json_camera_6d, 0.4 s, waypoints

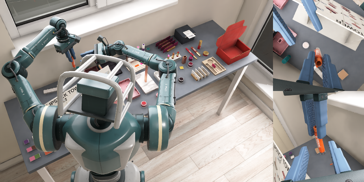R -286 -175 1387, -96 25 15, -11 -80 60, 38. L -343 -174 1380, 14 69 71, -56 65 -52, 15. Base. Camera 1366, 2 -60 -80
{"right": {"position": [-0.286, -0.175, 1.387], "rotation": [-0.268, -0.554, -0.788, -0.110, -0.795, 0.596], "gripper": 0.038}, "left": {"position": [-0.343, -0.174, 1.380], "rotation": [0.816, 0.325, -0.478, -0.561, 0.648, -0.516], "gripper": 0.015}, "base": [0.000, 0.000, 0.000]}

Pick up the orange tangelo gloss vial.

{"right": {"position": [-0.342, -0.158, 1.403], "rotation": [-0.262, -0.558, -0.788, -0.119, -0.791, 0.600], "gripper": 0.038}, "left": {"position": [-0.343, -0.174, 1.380], "rotation": [0.815, 0.326, -0.479, -0.562, 0.648, -0.515], "gripper": 0.000}, "base": [0.000, 0.000, 0.000]}
